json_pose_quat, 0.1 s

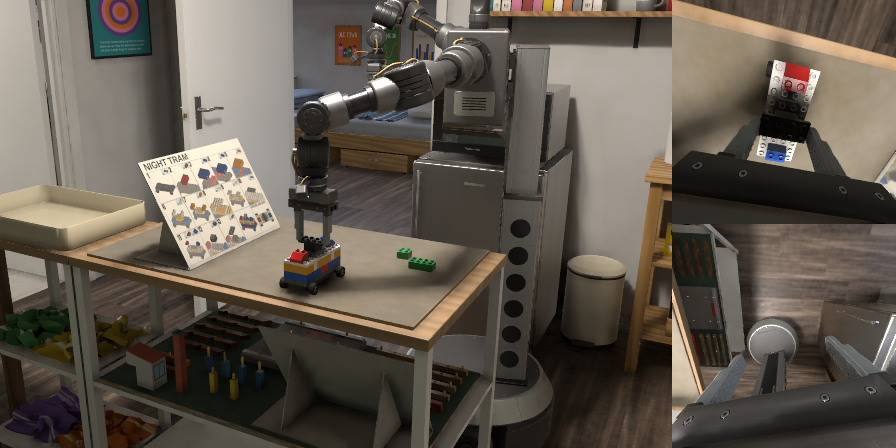R 404 -216 351, 0 0 -100, 0 -100 0, 110. L 389 717 124, 1 0 -100, 96 -28 1, 63. Base. Camera -14 2231 637, 21 -93 -29, -97 -22 0
{"right": {"position": [0.404, -0.216, 0.351], "rotation": [0.000, 1.000, -0.001, 0.000], "gripper": 0.110}, "left": {"position": [0.389, 0.717, 0.124], "rotation": [0.002, 0.800, 0.599, 0.003], "gripper": 0.063}, "base": [0.000, 0.000, 0.000]}

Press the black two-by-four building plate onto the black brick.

{"left": {"position": [0.388, 0.717, 0.124], "rotation": [0.001, 0.800, 0.600, 0.001], "gripper": 0.053}}
